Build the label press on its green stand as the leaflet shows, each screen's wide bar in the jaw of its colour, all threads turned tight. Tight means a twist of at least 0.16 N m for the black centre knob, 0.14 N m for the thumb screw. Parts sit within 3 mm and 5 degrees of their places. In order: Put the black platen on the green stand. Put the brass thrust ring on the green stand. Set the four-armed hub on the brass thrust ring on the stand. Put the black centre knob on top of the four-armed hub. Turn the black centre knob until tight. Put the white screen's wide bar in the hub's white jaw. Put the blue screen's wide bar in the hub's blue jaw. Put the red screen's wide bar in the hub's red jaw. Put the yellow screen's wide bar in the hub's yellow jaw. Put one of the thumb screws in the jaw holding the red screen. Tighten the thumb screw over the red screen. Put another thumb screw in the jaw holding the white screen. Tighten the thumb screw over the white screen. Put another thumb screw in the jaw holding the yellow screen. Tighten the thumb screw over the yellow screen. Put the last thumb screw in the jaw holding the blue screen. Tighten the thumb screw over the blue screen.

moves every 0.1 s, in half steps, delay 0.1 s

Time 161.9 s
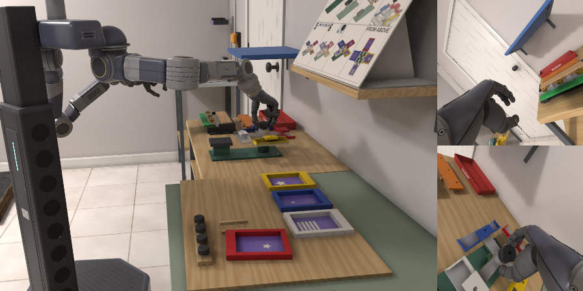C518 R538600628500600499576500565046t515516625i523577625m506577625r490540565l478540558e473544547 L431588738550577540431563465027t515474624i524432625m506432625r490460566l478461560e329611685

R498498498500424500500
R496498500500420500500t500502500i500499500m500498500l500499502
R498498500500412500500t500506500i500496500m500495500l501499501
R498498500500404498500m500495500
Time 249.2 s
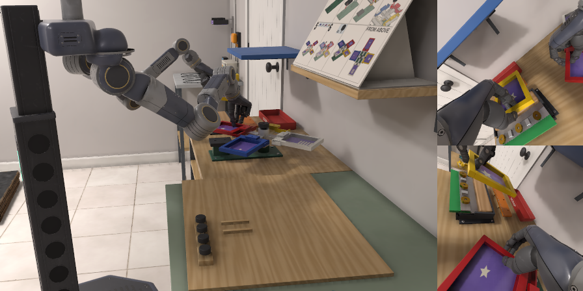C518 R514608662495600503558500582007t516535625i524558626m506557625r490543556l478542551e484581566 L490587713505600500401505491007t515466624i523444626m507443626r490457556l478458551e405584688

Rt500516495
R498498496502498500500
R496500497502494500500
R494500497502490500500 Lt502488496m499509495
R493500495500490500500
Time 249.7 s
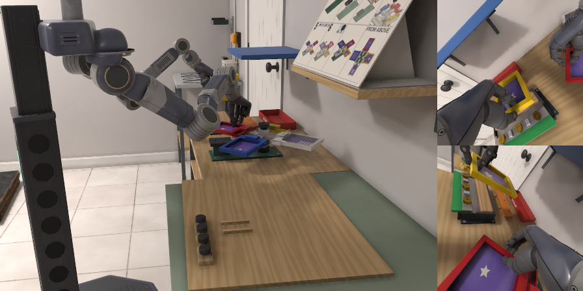C518 R514608662495600504555499584007t516535625i524558626m506557625r490543556l478542551e484581565 L490587713505600500401505491007t515466624i523444626m506444626r490457556l478458551e405584688

R497498492500492500500
R503498492
R507498491502498502500
R507500491
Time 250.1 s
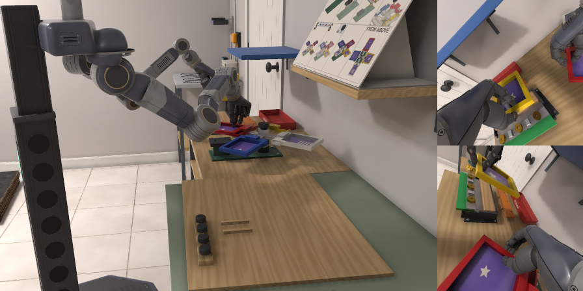C518 R514608661495600504551499586007t516535625i524558626m506557625r490543556l478542551e484582564 L490587713505600500401505491007t515467624i523445626m506444625r490457556l478458551e405584688

R509500491500500500500
R509498491t499515495m499494498
R509496491
R509498491
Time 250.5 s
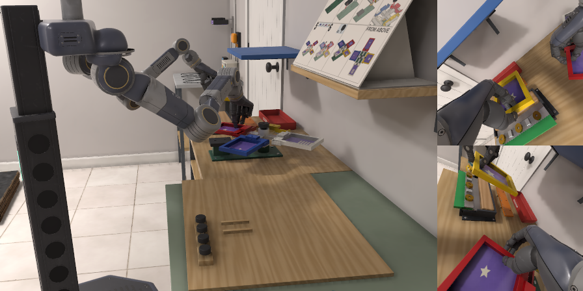C518 R516608659495600504551500586007t516535625i524558626m506557626r490543556l478542551e484582563 L490587713505600500401505491007t515467624i523445626m506444625r490457556l478458551e405584688

R509498491
R507498491
R507498491
R505498491
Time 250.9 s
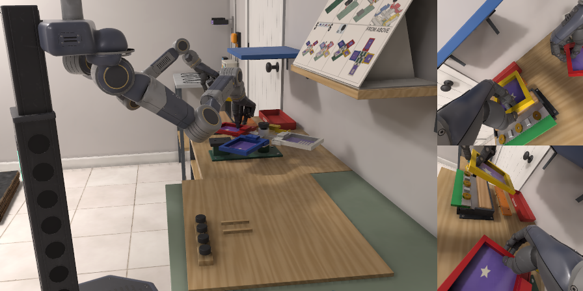C518 R518608658495600504551499586007t516535625i524558626m506557626r490543556l478542551e485582562 L490587713505600500401505491007t515467624i523445626m506444625r490457556l478458551e405584688

hold
R503498494
hold
hold
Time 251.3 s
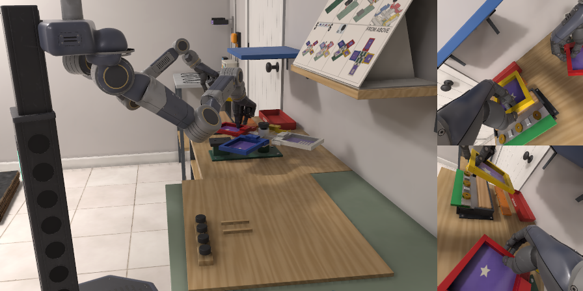C518 R518608658495600504551499586007t516536625i524558626m506557626r490543556l478542551e485582562 L490587713505600500401505490007t515467624i523445626m506444625r490457556l478458551e405584688

hold
hold
R499500492500496500500
R494498487500490500500
R485498480500484500500 Lt501487496m499507496
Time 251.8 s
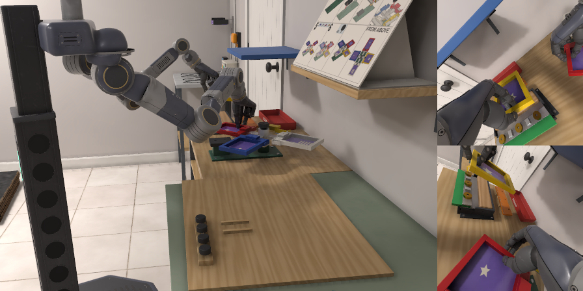C518 R517608657494600504548499588007t516536625i524559626m506557626r490543556l478542551e485582561 L490587713505600500401505490007t515467624i523445626m506444625r490457556l478458551e405584688

R479498474500478500500
R476498469500470500500t498514495m500493497e503506475
R476498465500466500500e503506471
R475500463500466500500e501506474
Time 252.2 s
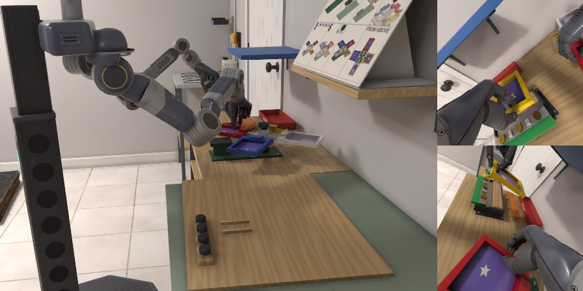C518 R512608652494600503529499596007t516536625i524559626m506557626r490543556l478542551e485584556 L490587713505600500401505491007t514467624i523445626m505444625r490457556l478458551e405584688

R477500460500466500500
R479498458500466500500
R481498458500466500500
R485498458500466500500
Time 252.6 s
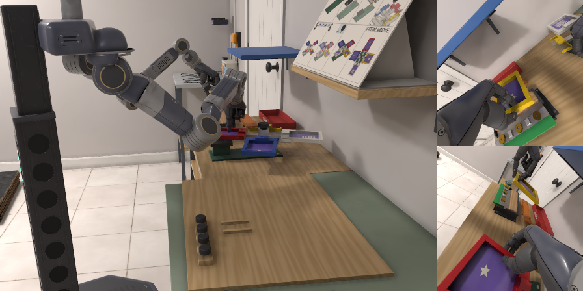C518 R507608644493600501504499600007t516536625i524559626m506558626r490543556l478542551e484586551 L490587713505600500401505491007t514467624i523445626m505444625r490457556l478458551e405583687

R486498455500466500500
R488500455500466500500t497513495m500492496
R492500455500466500500
R494498454500466500500
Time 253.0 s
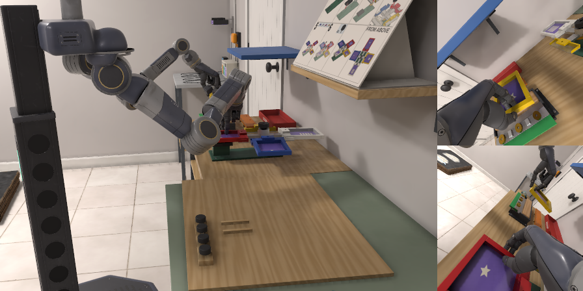C518 R504608636493600500479499598007t516536624i524559626m507557626r490543556l478542551e484587547 L490587713505600500401505491007t514467624i523445626m505444625r490457556l478458551e405583688

R496498454500466500500
R501498456500466500500
R503498455498466500500
R505498455498466498500
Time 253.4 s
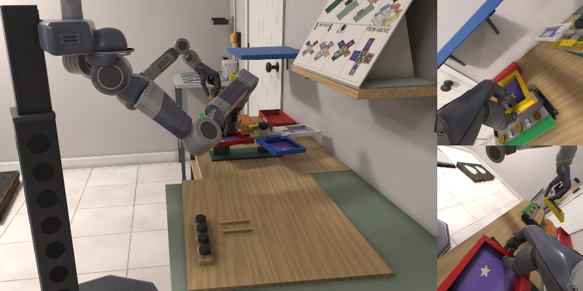C518 R503608627494600498455499590007t516536624i524559626m507558626r490543556l478542551e485586545 L490587713505600500401505491007t514467624i523445626m505444625r490457556l478458551e405583688

R507498455500464498500
R511498454500464500500
R513498456500466500500e517478492
R513498458500466500500
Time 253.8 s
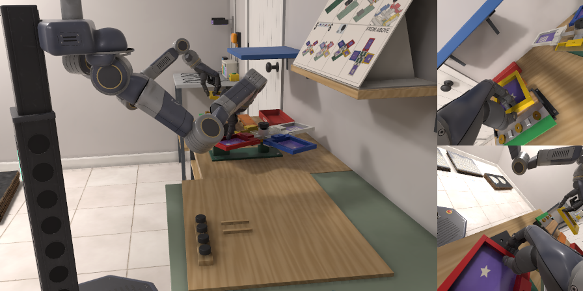C518 R505608617495600496434499575007t516536624i524558626m507557626r490543556l478542551e488583542 L490587713505600500401505491007t514467624i523445626m505444625r490457556l478458551e405584688

R515498460500466500500
R516498464500468500500
R514498470500472500500e516472498
R509498479500480500500e518472496 Li499510496
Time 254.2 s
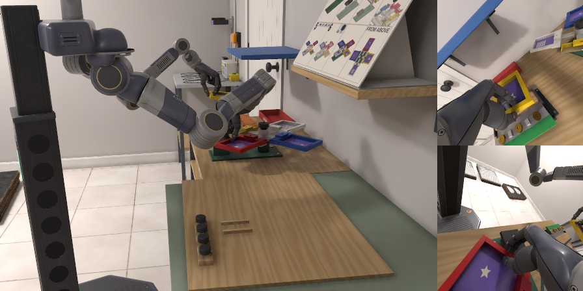C518 R508608610495600496419499558007t515536624i524558626m507557626r490543556l478542551e490579542 L490587713505600500401505491007t514467624i523445626m505444625r490457556l478458551e405583688

R506498485500488500500e514478496
R503498492
hold
hold
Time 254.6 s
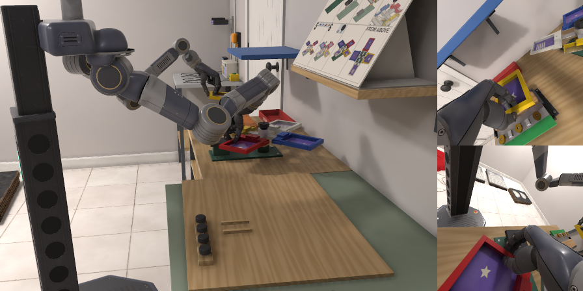C518 R509608608496600496416499554007t515535624i524558626m507557626r490543556l478542551e492576541 L490587713505600500401505491007t514467624i525446626m505444625r490457556l478458551e405584688

L499500488500504500500
Rt499510497i499494498m499494498 L499506474500508500500
Rt500504499i500498499m500498499 L499512456500516500500
Rt500499500i500501500m500501500 L496516438500522500500
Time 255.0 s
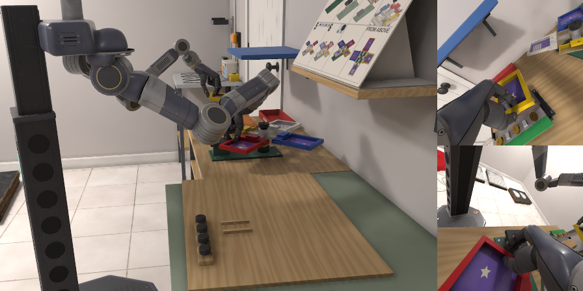C518 R509608608496600495416499554008t515535624i525558626m507558626r490543556l478542551e492576541 L490588708505600500400505497007t514467624i525446626m505444625r490457556l478458551e405585686

Rt500498500i500502500m500502500 L497522422500528498500
Rt499497500i500503500m500503500e506490499 L497526412500532498500
R498494498t500496500i500504500m500504500 L497526408500534500500
R500488498t500491500i499510500m500511500r500500503l501498503e510482497 L497524410500532500500
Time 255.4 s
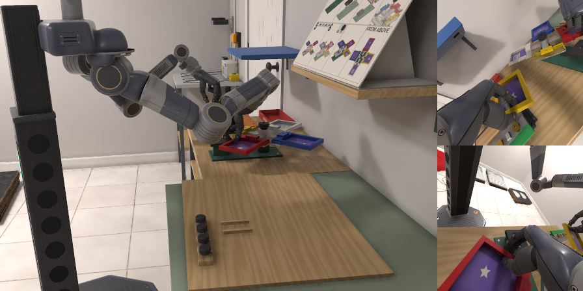C518 R509608608496600495416499554015t515532625i525562626m507561626r490543556l478542551e493575540 L489594690505600499402505520007t514467624i525446626m505444625r490457556l478458551e404591681

R498476498i499508500m500509500r500499504l501497505e512478499 L497526410498532500500
R498464498500500498500m500506499r500498507l500499503e514472496 L497526410498532500500
R496454498r500499504l501498503e513468492 L496524418500530500500
R496452498503502496500t500498500i500502500m499502500r500500503l501499503e511472489 L497520430500526500500
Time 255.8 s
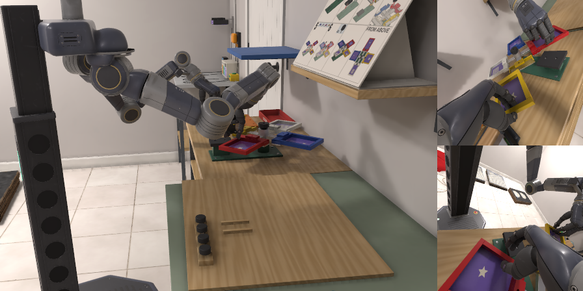C518 R509601608497600495416500554030t515524625i524570626m507570625r490541562l478540555e495569538 L489600671505600498409505542007t514467624i525446626m505444625r490457556l478458551e404596676

R496456497511506493500r500500502 L498514450498518500500
R494466497517510488500m500501500 L498506470498510500500
R491480495520514483500r500500502l500500502 L496502486
R490488497522516481500r500500502 L497500494500502498500
